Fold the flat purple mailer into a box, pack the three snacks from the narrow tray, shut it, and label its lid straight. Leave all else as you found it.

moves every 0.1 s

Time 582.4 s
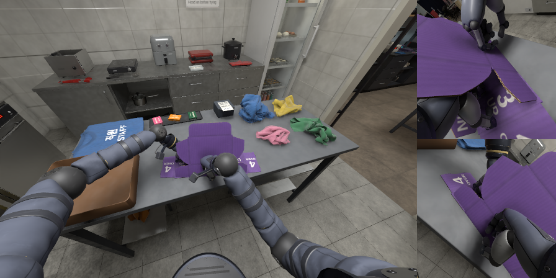C543 R497636334502600497455503589002t517534606i518559608m506544575r490540566l479539560e558631269 L472644358500600502400501492029t516484607i516423607m506456574r490460566l479461560e402586296

R493511517490501495500e499488530
R497510512493500497500e501492519
R499508508e500497507 Li499495505
R499507506497500499500i499504501e499498502 Lt498503502
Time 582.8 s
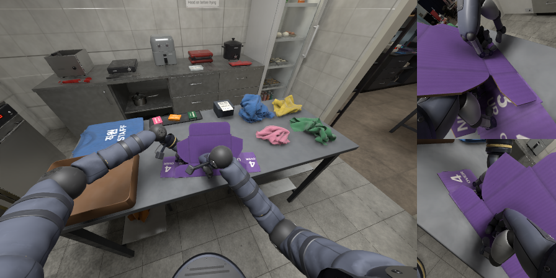C543 R496637337504600492456509589001t517534606i519558608m506544575r490540566l479539560e558628277 L472644358501600502400501492029t516484607i516422607m506456574r490460566l479461560e402586297

hold
Rt500498500i499506501
R502504497t500491501i498516500e508499503
R504499486498500499500t499483501i497527498e521497505 Lt498504502
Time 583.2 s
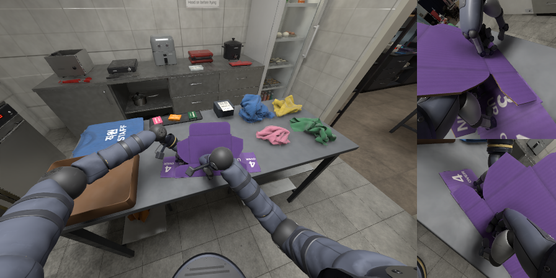C543 R497636334505600491456510589010t517530607i517566608m506544575r490540566l479539560e560627277 L472644358501600501400501492029t516484607i516422608m506456574r490460566l479461560e403586296

R508497478499498500500t497482507i496537508e529496501
R513498474500495501500t499482514i497542512e529499491 Li499494504
R519501471500492501500t499476516i499533510
R524503470501490501500t502481511i502512506
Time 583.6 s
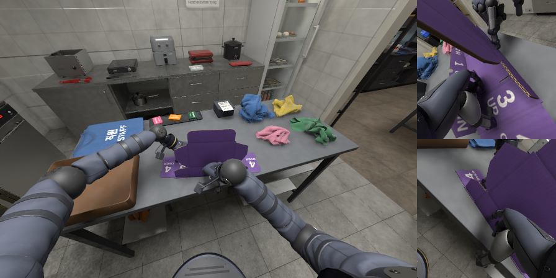C543 R504634321503600495449506586060t516503623i514613620m506544575r490540566l479539560e573627273 L472644358501600502400501492029t516484607i516423607m506456574r490460566l479461560e403586296

R533504477501487501500t501488504i503497503
R541504486500485501500t499496500i501488505
R547504495499484501500i499489504
R548504499499484500500i499494501 Li499493504
